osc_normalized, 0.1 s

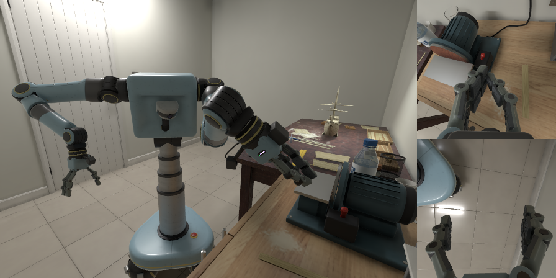R 261 -335 717, 19 6 -98, 81 -57 12, 104. L 690 348 959, 17 75 -64, 85 -44 -29, 0. Camera 1024 101 1153, -95 11 -28, 12 99 1

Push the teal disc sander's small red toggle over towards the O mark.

[0.000, 0.000, 0.000, 0.000, 0.000, 0.000, -1.00, 0.056, 0.063, -0.071, 0.000, 0.000, 0.000, 1.00]
